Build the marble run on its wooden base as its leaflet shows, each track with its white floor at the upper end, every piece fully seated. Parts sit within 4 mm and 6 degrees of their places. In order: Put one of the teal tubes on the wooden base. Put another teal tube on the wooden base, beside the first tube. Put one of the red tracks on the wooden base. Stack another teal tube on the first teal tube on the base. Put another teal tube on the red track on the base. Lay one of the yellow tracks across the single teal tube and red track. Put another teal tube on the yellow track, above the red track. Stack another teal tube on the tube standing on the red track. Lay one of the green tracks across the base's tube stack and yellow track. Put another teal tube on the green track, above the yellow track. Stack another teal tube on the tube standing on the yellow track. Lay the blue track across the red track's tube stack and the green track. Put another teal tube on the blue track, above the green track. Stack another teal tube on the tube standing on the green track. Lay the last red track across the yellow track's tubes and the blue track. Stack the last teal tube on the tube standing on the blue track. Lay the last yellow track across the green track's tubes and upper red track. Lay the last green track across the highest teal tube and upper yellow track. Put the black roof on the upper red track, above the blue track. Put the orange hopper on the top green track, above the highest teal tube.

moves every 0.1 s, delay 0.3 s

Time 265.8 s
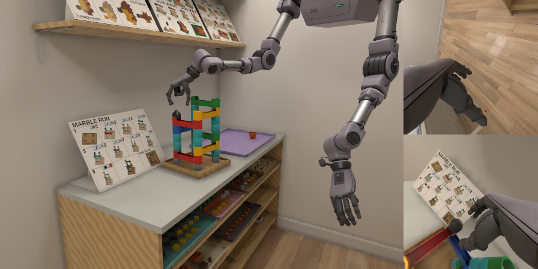C513 R477535583498600497403499526064t515507624i524586626m505586625r489540566l473538559e577489607 L626613468553584488565469570096t515512623i526395624m505394625r484394622l460398603e660497511

R536490544502513498500
R536504543501513498500
R535516542501513499500
R536524542501513499500
R535525542501513499500
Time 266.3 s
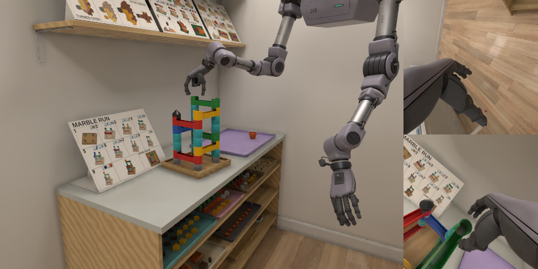C513 R496527604499600499411500547065t515507624i524586626m505586625r489540566l473538559e591497620 L626613469553584488565469570096t515512623i526395624m505394625r484394622l460398603e660497511

R535525541500512499500
R534525540500512500500
R534526540500512500500
R534525540500512500500
R534525540500512500500
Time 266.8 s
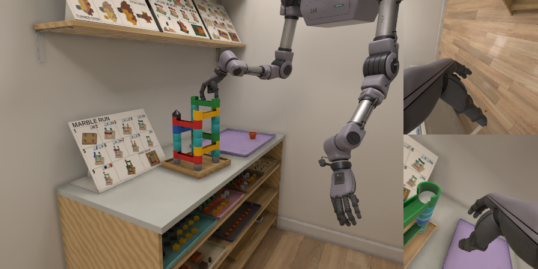C513 R514539625500600500424500565065t515507624i524586626m505586625r489540566l473538559e607500638 L626613469553584488565469570096t515512623i526395624m505394625r484394622l460398603e660497511

R534525540500512499500
R534525540501512499500
R535525541501512500500
R535525539500512500500
R535525541500513500500
